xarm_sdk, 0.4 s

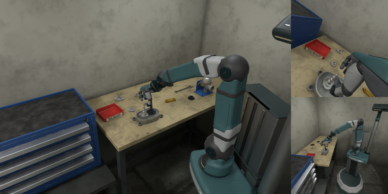R 305 -392 108, 14 2 -99, 33 -94 3, 21, tips 16 22 107, 17 71 108, 6 44 74. Base. Camera 484 622 759, -16 -85 -51, -98 18 1
arm.set_servo_cartesian([305.4, -392.1, 108.0, 178.1, -8.1, 19.4])
arm.set_gripper_position(186)
arm.move_thumb(16.5, 21.6, 106.6)
arm.move_index(16.7, 71.4, 107.5)
arm.move_middle(6.1, 43.8, 74.0)
base.move(0.0, 0.0, 0.0)

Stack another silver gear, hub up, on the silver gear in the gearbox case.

arm.set_servo_cartesian([339.6, -461.8, 135.2, 178.1, -8.0, 19.3])
arm.set_gripper_position(126)
arm.move_thumb(17.0, 24.6, 106.1)
arm.move_index(16.8, 67.7, 106.9)
arm.move_middle(6.1, 44.1, 73.6)
